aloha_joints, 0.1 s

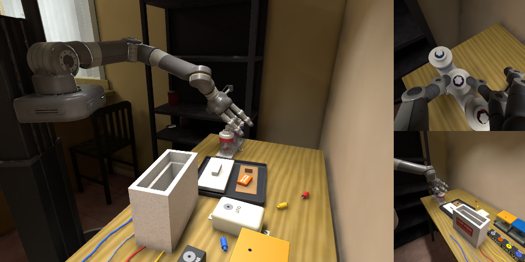R joints -66 84 -75 108 -34 -71 -149, 720 176 138, 56 21 -80, 38 -93 2, 34, tips 0 -32 176, 30 104 171, 0 25 178, -30 104 171. Torso joints 853. Base. Camera 477 -831 478, 7 93 -35, 100 -8 -1
[-1.146, 1.467, -1.307, 1.878, -0.599, -1.235, -2.602, 0.22, 0.000, -0.032, 0.176, 0.030, 0.104, 0.171, 0.000, 0.025, 0.178, -0.030, 0.104, 0.171, 0.853, 0.000, 0.000, 0.000]

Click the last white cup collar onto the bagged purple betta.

[-1.139, 1.487, -1.289, 1.868, -0.577, -1.225, -2.614, 0.12, 0.000, -0.027, 0.175, 0.030, 0.104, 0.171, 0.000, 0.019, 0.177, -0.030, 0.104, 0.171, 0.853, 0.000, 0.000, 0.000]
